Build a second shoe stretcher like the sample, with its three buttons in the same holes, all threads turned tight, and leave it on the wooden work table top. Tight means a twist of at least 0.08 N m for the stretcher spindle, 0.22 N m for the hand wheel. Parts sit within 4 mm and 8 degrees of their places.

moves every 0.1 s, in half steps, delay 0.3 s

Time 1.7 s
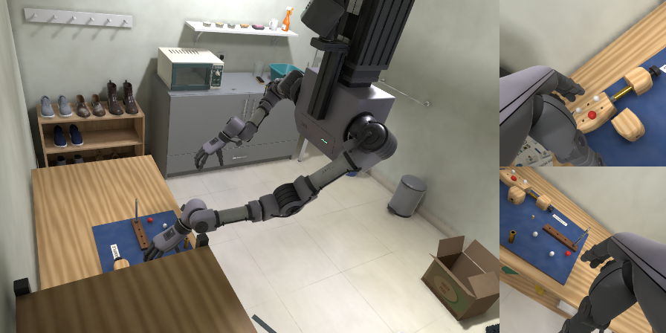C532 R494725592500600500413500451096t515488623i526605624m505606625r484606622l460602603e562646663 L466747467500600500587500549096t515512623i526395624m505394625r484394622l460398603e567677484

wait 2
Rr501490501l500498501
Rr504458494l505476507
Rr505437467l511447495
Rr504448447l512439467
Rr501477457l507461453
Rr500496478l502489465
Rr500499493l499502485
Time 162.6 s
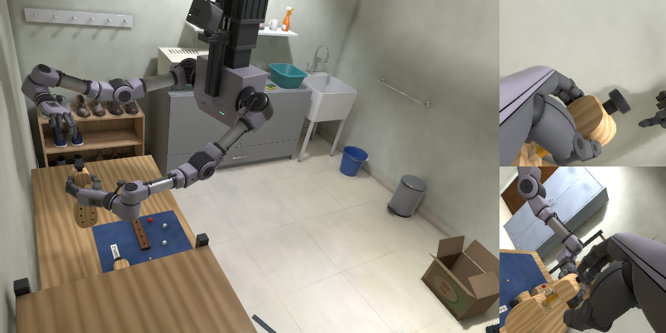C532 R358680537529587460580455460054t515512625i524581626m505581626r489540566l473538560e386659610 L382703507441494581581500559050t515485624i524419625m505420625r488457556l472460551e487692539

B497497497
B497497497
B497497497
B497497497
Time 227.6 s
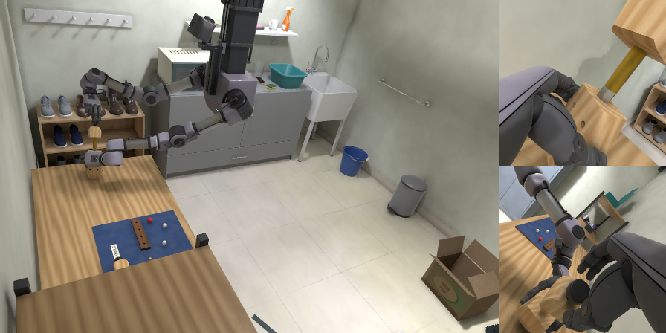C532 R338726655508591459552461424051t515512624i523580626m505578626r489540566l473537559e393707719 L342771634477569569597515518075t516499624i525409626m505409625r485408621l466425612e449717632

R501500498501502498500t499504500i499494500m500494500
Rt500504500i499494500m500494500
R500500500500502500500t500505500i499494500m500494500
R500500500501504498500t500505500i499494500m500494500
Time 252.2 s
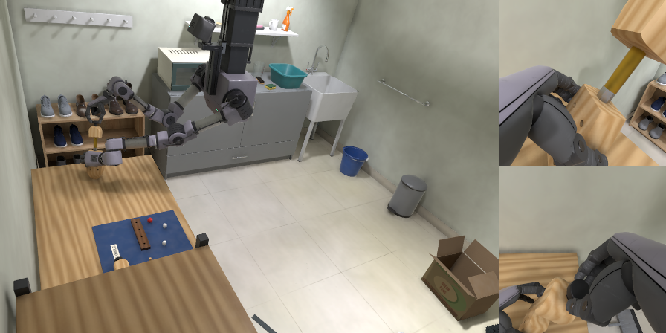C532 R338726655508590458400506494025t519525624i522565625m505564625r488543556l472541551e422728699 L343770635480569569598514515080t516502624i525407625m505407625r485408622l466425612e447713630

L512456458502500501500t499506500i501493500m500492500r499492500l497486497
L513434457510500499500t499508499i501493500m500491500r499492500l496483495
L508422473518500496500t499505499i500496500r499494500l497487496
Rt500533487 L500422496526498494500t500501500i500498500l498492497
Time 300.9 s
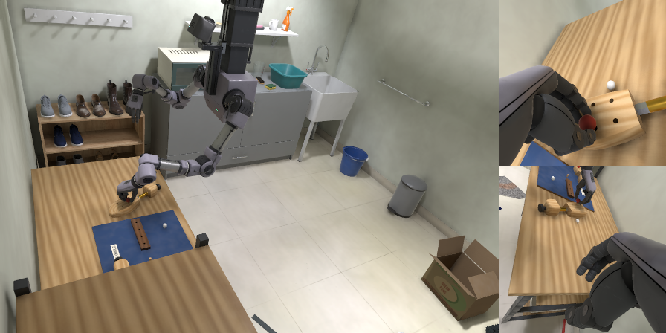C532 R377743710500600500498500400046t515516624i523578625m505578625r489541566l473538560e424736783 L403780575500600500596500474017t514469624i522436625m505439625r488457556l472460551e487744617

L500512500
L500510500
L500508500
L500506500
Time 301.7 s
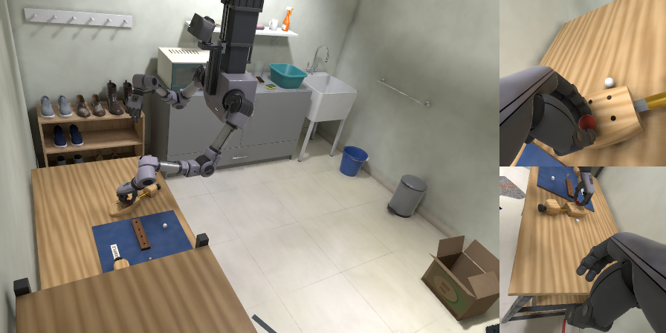C532 R377743710500600500498500400046t515516624i523578625m505578625r489541566l473538560e424736783 L403783575500600500596500473017t515469624i522436625m505438625r488457556l472460551e487744617

hold
hold
L500498500500502500500t501495499i500503499m500502499
Lt499500500i500501500m500501500
L498500499500504500500t500501500i500499500m500499500
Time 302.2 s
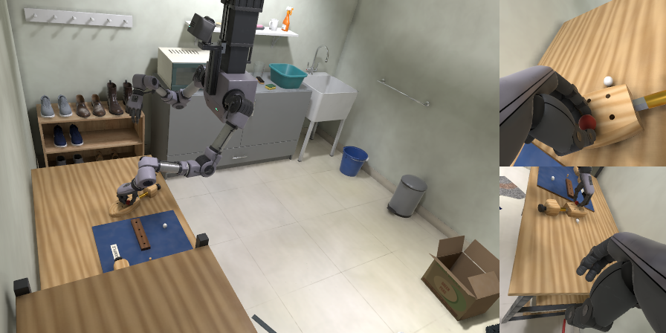C532 R377743710500600500498500400046t515516624i523578625m505578625r489541566l473538560e424736783 L403784575500600500596500473017t515469624i522436625m505438625r488457556l472460551e487744617

L500500500i500499500
L500498500500502500500t500501500i500498500m500498500
L500492500500502500500
L501464498t500505500i500495500m500495500
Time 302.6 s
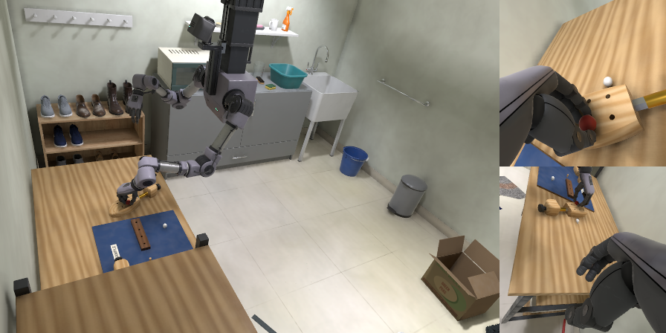C532 R377743710500600500498500400046t515516624i523578625m505578625r489541566l473538560e424736783 L403784575500600500596500471020t514471624i522435626m505437626r488457556l472460551e487744616

L507438495t500508500i501493500m500491500r500502505l500501504
L543446476500494500500t501507500r500501505
L583472457503486499500r500501505l500501504
L606496449503482499500m500498500r500501505l500501504
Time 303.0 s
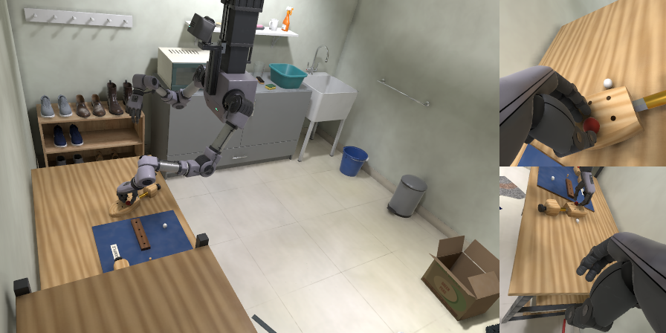C532 R377743710500600500498500400046t515516624i523578625m505578625r489541566l473538560e424736783 L403778575500600500595500470026t514474624i522432626m505434626r488457556l472460551e487743615

L608504446500482500500t500501500r500501505l500501504
L604504448500482500500r500501504l500501504
L605504446500482500500
L608508446500482500500l500501501
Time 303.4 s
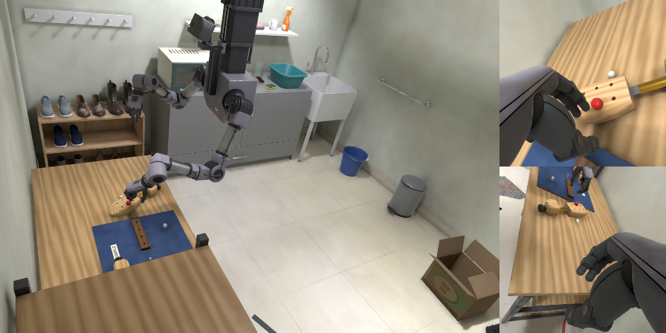C532 R377743710500600500498500400046t515516624i523578625m505578625r489541566l473538560e424736783 L421773566500600500598500481037t515479624i523427626m505427626r489459563l473461556e510745605

L602514449503484499500
L570532465502488501500
L536548481500492500500
L515538494
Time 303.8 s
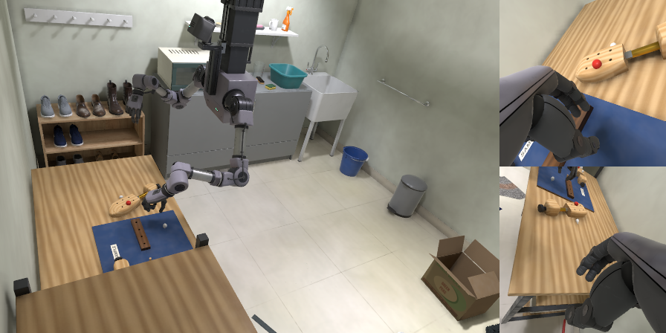C532 R377743710500600499498499400046t515516624i523578625m505578625r489541566l473538560e424736783 L445774554500600500600500494038t515480624i523427626m505427626r489460566l473462559e539734593

hold
hold
hold
L499518502t500498500i500502500m500502500
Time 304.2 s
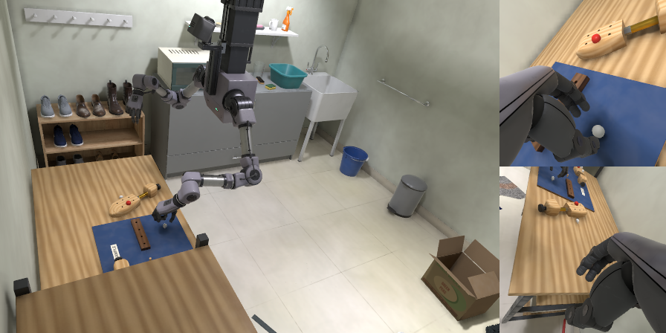C532 R377742710500600500498500400046t515516624i523578625m505578625r489541566l473538560e424736783 L452782551500600501600500499038t515480624i523427626m505427626r489460566l473463559e543733593

L499534502t500497500
L499538502t500492499i500504499m500504499r500500499l500500499
L500532500497500501500t500499500i500501500m500501500r500500501l500500501
L500518500m500501500
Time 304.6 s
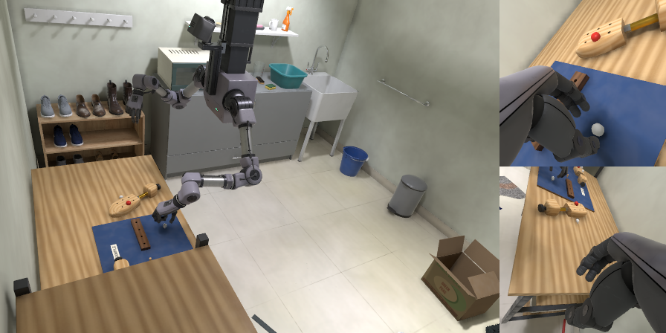C532 R377743710500600500498500400046t515516624i523578625m505578625r489541566l473538560e424736783 L452784550500600501600500499036t515479624i523428626m505428626r489460566l473463559e542735595

Lr500500501l500500501
Lt500501500
hold
Lt500498500i500502500m500502500
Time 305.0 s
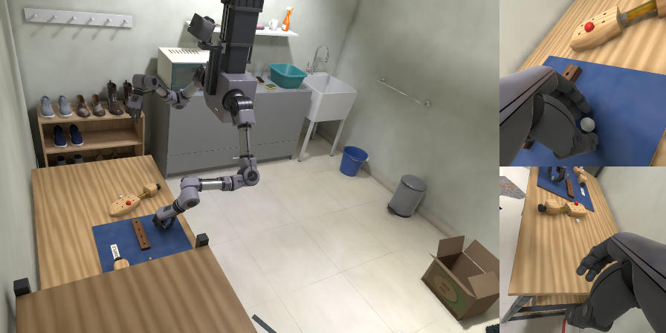C532 R377743710500600500498500400046t515516624i523578625m505578625r489541566l473538560e424736783 L452790551500600500600500499032t515477624i523429626m505430625r489460566l473463560e541737597

Lt500495500i499506500m500505500
Lm500505500
Lt500496500i499506500m500505500
Lt500496500i499506500m500505500
Lt500496500i499506500m500505500
Lt500496500i499506500m500505500
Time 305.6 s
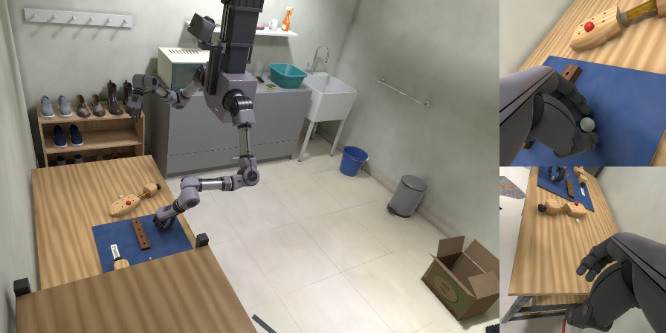C532 R377743710500600500498500400046t515516624i523578625m505578625r489541566l473538560e424736783 L452790551500600500600500499023t515472624i522434626m505434625r489460566l473463560e541737597

Lt500496500i499506500m500505500
Lt500501500i500501499m500505500
Lm500506500
Lt500497499i500504499m500501499
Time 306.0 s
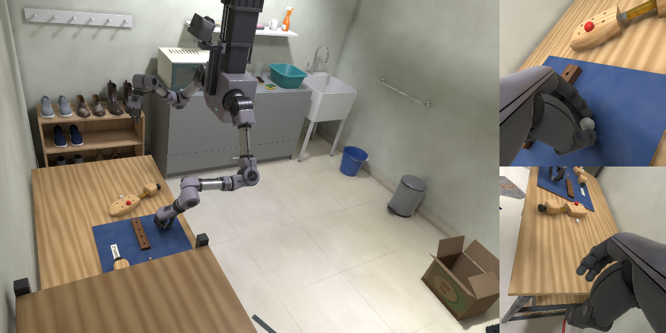C532 R377743710500600500498500400046t515516624i523578625m505578625r489541566l473538560e424736783 L452790551500600500600500499014t515469625i522440626m505440626r489460566l473463560e541737597

Lt501490498i499507499m500501499r500500499l500500499
Lt501485496i499508498m500502497r500500497l500500497
Lt501487497m500504498
Li499508497r500500497l500500497
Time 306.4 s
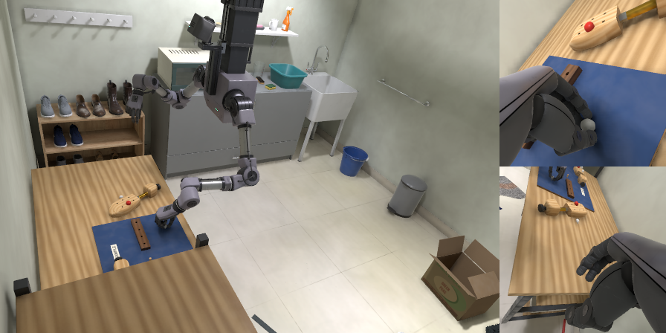C532 R377743710500600500498500400046t515516624i523578625m505578625r489541566l473538560e424736783 L452790551500600500600500499013t515470625i521442626m505444626r489460566l473463560e541737597

Lr500500497l500500498
L500496500t502488497l500500498
L497468501i499509497r500500497l500500498
L486440504500502500500r500500497l500500498
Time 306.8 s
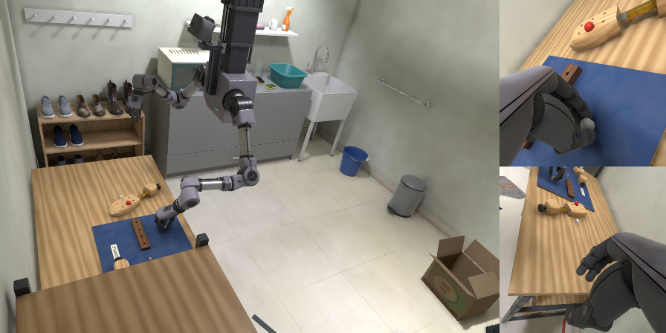C532 R377743710500600500498500400046t515516624i523578625m505578625r489541566l473538560e424736783 L452790551500600500600500499011t514468624i521442626m505444625r489460563l473463557e541737597

L453446515501506498500t502487496l500499498
L415468530501510498500r500499497l500499498
L394482542500512500500t502486496i499510497m500505498l500499498
L389486544500514500500t503485496
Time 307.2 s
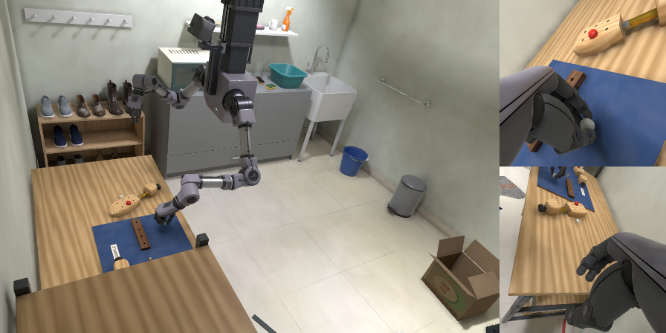C532 R377743710500600500498500400046t515516624i523578625m505578625r489541566l473538560e424736783 L450781551500600499600500498011t514468625i521442626m505444625r489460559l473463554e538737595

L393488541500514500500i499511496r500499499l500499499
L394490539500514500500
L394490539500512500500t502485495r500499499l500499499
L393490541500512500500
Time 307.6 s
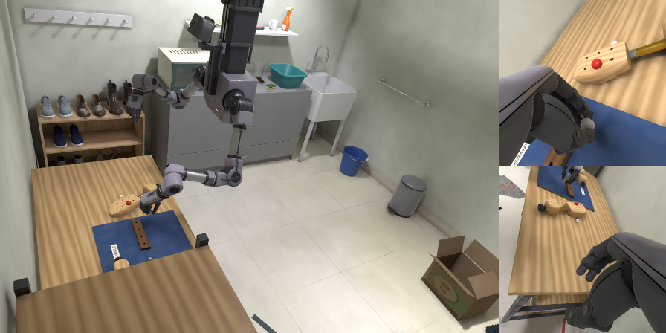C532 R377743710500600500498500400046t515516624i523578625m505578625r489541566l473538560e424736783 L427777560500600500599500488010t515468625i521442626m505444625r488459557l473461552e509745604

L393490541500512500500
L399496538500512500500
L427516528499510502500
L464536515
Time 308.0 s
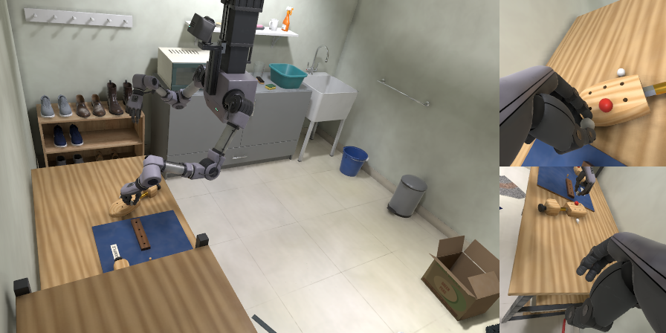C532 R377743710500600500498500400046t515516624i523578625m505578625r489541566l473538560e424736783 L404775569500600501598500478010t515468624i521442626m505444625r488458556l472460551e484740612

L490532506
hold
L498500499500500500500
hold
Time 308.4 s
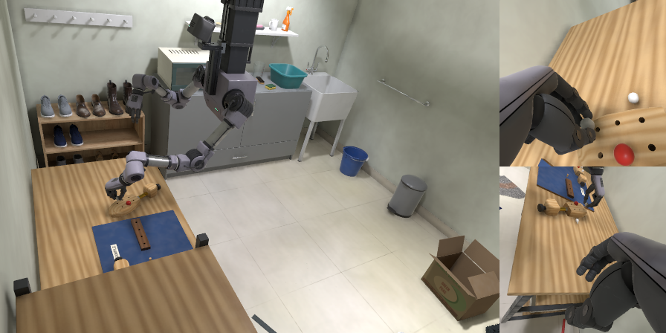C532 R377743710500600500498500400046t515516624i523578625m505578625r489541566l473538560e424736783 L390780574500600501596500473010t515468624i521442626m505444625r488457556l472460551e474736615

hold
hold
L500504500
L500508500
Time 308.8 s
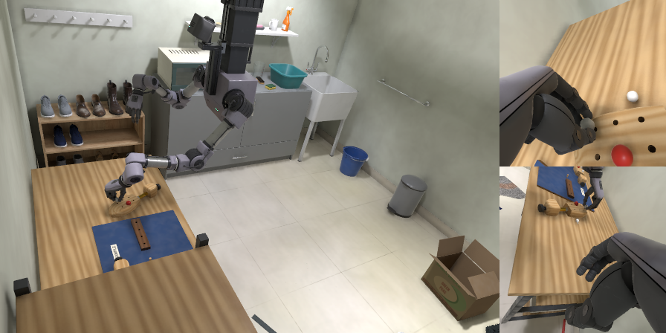C532 R377743710500600500498500400046t515516624i523578625m505578625r489541566l473538560e424736783 L390780574500600501596500473010t515468624i521442626m505444625r488457556l472460551e474736615

L500510500
L500508500
L500506500
L500506500
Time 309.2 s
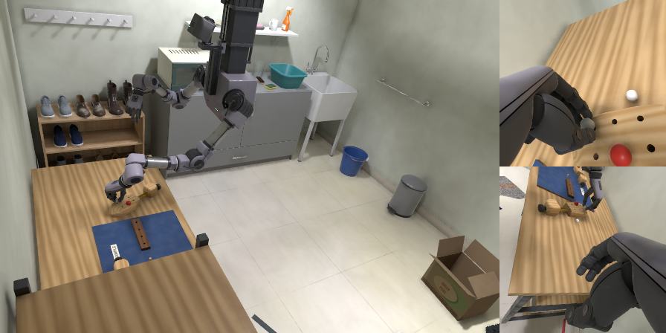C532 R377743710500600500498500400046t515516624i523578625m505578625r489541566l473538560e424736783 L390782574500600501596500473010t515468624i521442626m505444625r488457556l472460551e474736616

L500506500
L500506500i499512496l500499500
hold
hold
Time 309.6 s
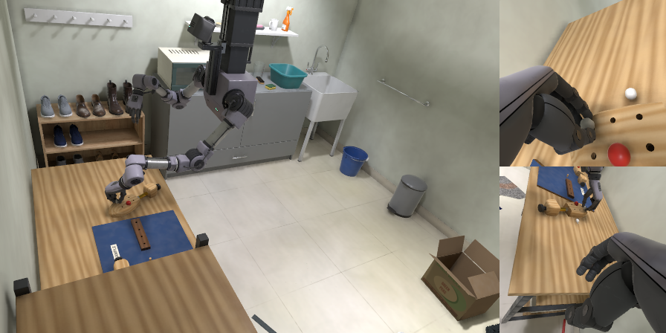C532 R377743710500600500498500400046t515516624i523578625m505578625r489541566l473538560e424736783 L390783574500600501596500473010t515468624i521442626m505444625r488457556l472460551e474736616

hold
Lt501491497i499507497m500502499
Lt500498500i500501500m500501500
Lt500501500i500499500m500499500
hold
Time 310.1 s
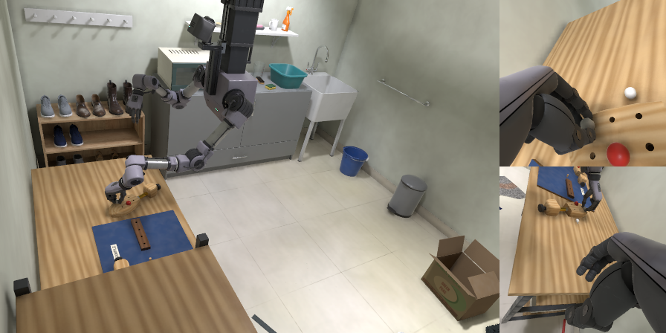C532 R377743710500600500498500400046t515516624i523578625m505578625r489541566l473538560e424736783 L390783574500600501596500473010t515468624i521442626m505444625r488457556l472459551e474736616

Li500499500m500499500
Lt500501500i500499500m500499500
Lt500504500i500496500m500495500
Lt501507499i501489499m500489499r500501504l500502503
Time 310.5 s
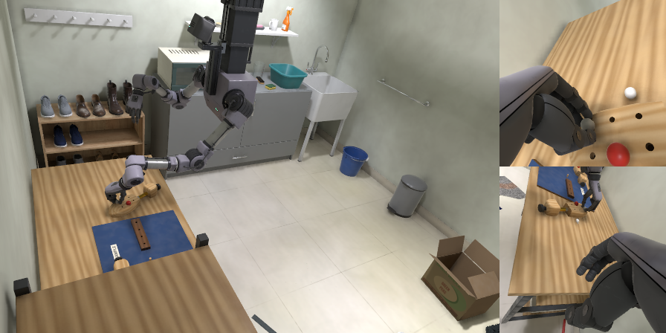C532 R377743710500600500498500400046t515516624i523578625m505578625r489541566l473538560e424736783 L390783574500600501596500473014t514470625i522440626m505443625r488457556l472459551e474736616

Lt501506500i501491499m500490500r500501505l500501504
Lt500503500i501495499r500500506l500501504
Lt500499500r500501506l500501505
hold
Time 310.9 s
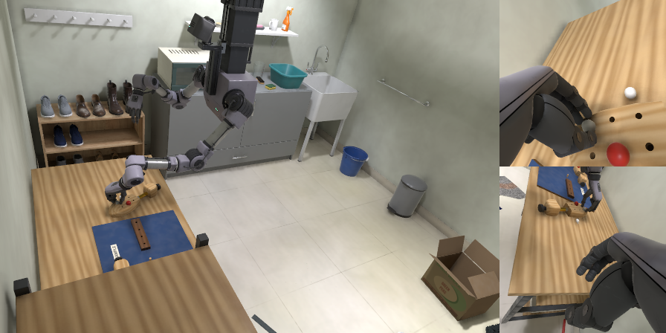C532 R377743710500600500498500400046t515516624i523578625m505578625r489541566l473538560e424736783 L390783574500600501596500473025t515475624i522434626m505435625r488458558l472461552e474736616

Lr500501503l500501504
Lr500501502
hold
hold
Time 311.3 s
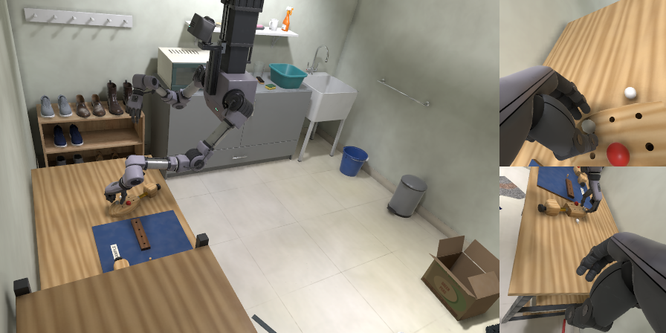C532 R377743710500600500498500400046t515516624i523578625m505578625r489541566l473538560e424736783 L390783574500600501596500473029t515475624i522431625m505431625r489459565l473462558e474736616

Ri500501500
Rt500495501i500506501m500492497
Rt500485502i501516502m500475482
Rt501478500i502521500m500471466
Rt501478498i502519498m500476456
Rt500485497i501512497m500489471
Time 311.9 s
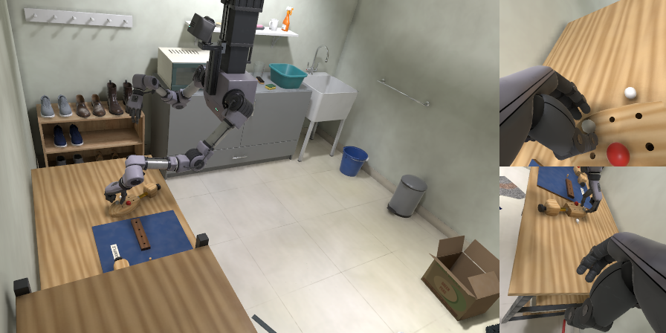C532 R377743710500600500498500400050t514510625i524585627m505567620r489541566l473538560e424736783 L390783574500600501596500473029t515475624i522431625m505431625r489460566l473462560e474736616

Rt500492498m500497484
Rm500500494
hold
hold
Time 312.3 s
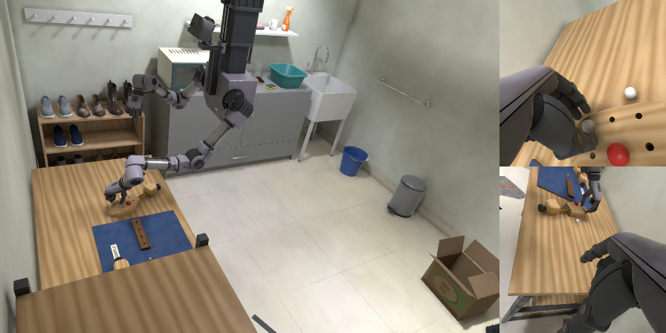C532 R377743710500600500498500400070t515489623i526604625m505543578r489541566l473538560e424736783 L390783574500600501596500473029t515475624i522431625m505431625r489460566l473462560e474736616

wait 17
R468518487501516503500t500508501i499493501 L500466500
R435538473502536505500t500512501i499489501 L497434505500502500500
R412552460502550508500t500514501i499487501 L472428526497514501500
R404556458504556509500t500512500i499489500 L446446557500528500500
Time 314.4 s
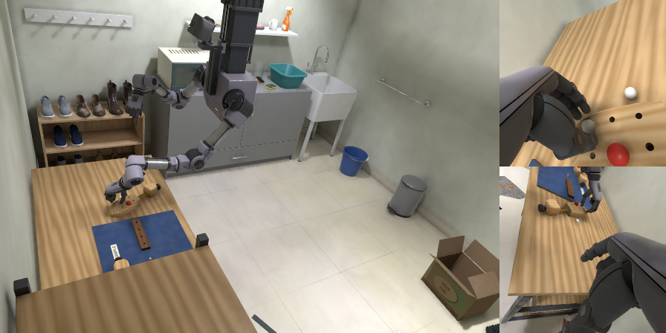C532 R376743710499600500497500400071t515488623i526605624m505544574r489541566l473538560e425739779 L390783574500600501596500473029t515475624i522431625m505431625r489460566l473462560e474736616

R399560460506560510500t500511500i499489500 L429462579501536498500
R396560456505560512500t500511500i499489500 L424470584500540500500
R399560455505560512500t500511500i499489500 L424476584500540500500
R398562457505560512500t500511500i499489500 L424478584500540500500
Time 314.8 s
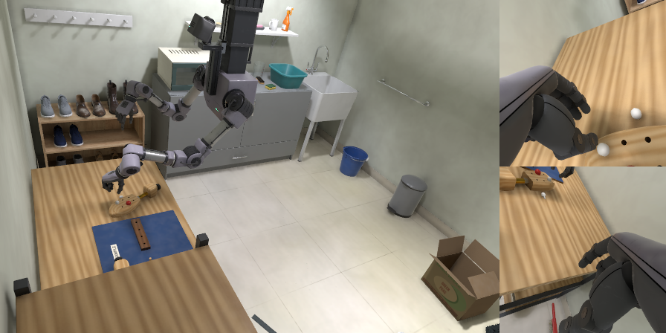C532 R357755702495600502459500409047t515504624i524589625m505544574r489541566l473538560e429749749 L382769583500600500591500459029t515475624i522431625m505431625r489460566l473462560e464729619

R394560455505560512500t500510500i499489500 L434478573500534500500
R397558454505560512500t500508500i500495500 L450484552500524500500
R414552461505552512500t499500500i500496500 L475492529500512500500
R434540470504538509500t500501500 L493498508
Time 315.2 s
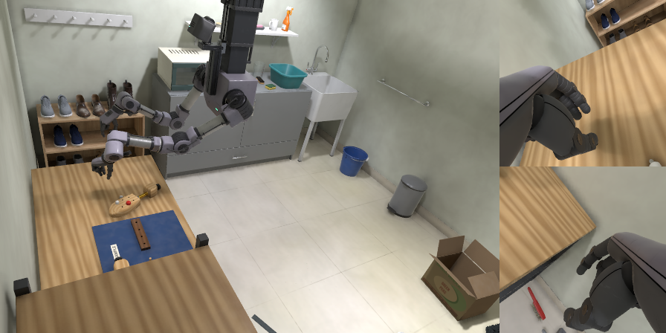C532 R334768693492599508424499436027t515517624i523575625m505544574r489541566l473538560e426745727 L365764601500600500575499434029t515475624i522431625m505431625r489460566l473462560e449713624

R464524482502522505500i500497500
R488506493500508504500t501508499i500492498m500500498r500500499l500500498
Rt500501500i500501500m500499500r500500501l500499500
Rt500501500i500502500m500500501
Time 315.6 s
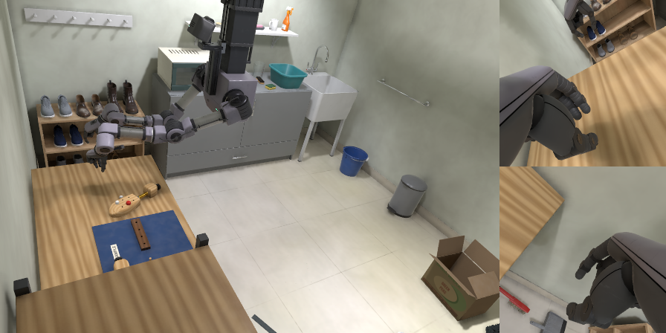C532 R317778685491599514407496465021t515521624i523570625m505544574r489541566l473538560e419737716 L361762606501600499570499428029t515475624i522431625m505431625r489460566l473462560e445706625

Rm500500501l500500501 B500501501
B496506508
B490517522
Rt500499500 B482529538
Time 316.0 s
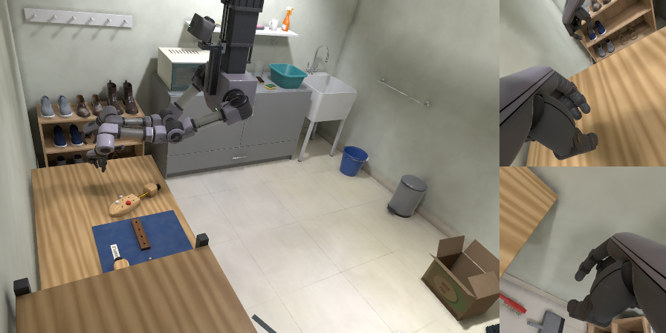C532 R317778685489598514406495466017t515524624i522569625m505543574r489540566l473537559e419737716 L361762606500600499570499428029t515475624i522431625m505431625r489460566l473462560e445706624

B475539552
B470545560
B467549566
B467549568
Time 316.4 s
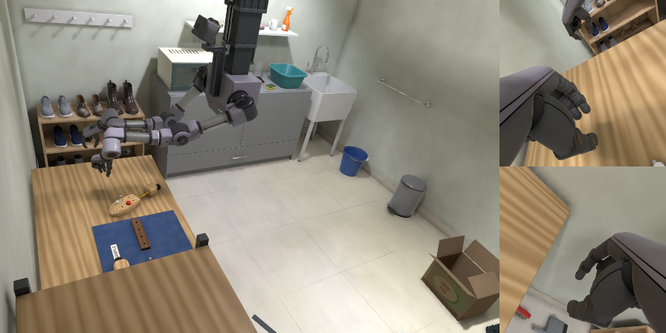C532 R327778665488598513409495458018t515524624i522569625m505544574r489541567l473538560e430737701 L378762590500600499575499434029t515475624i522431625m505431625r489460566l473462560e465706613

B469547564
B473541555
B478533545
B484523533
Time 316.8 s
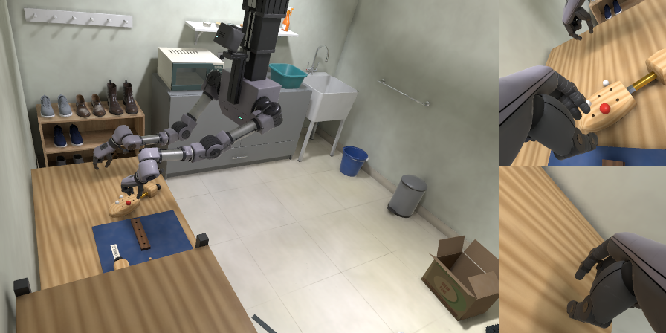C532 R363778619486598511419495441018t515523624i522569625m505544574r489541567l473538560e455737675 L427762556501600499587499451029t515475624i522431625m505431625r489460566l473462560e508707596

B492512517
hold
hold
hold
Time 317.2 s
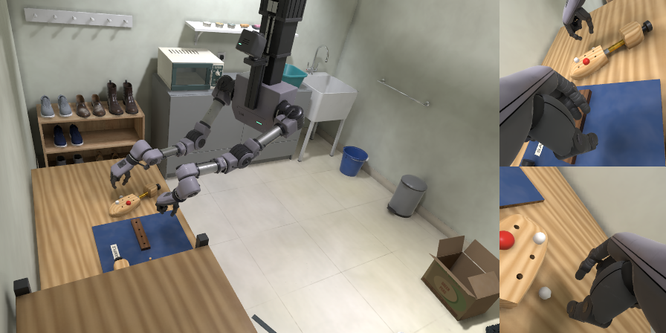C532 R389779595485598509427495432018t515523624i522569625m505544574r489541567l473538560e470737665 L460763541501600500593499462029t515475624i522431625m505431625r489460566l473462560e530707591

hold
hold
hold
R500504500
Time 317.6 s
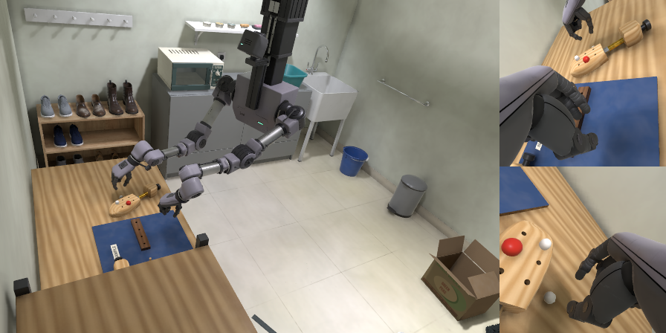C532 R387778596484598509427495432018t515523624i522569625m505544574r489541567l473538560e469737665 L459762541501600500593499462029t515475624i522431625m505431625r489460566l473462560e530706592

R502532499
R502562496500498500500
R502572496
R500562497
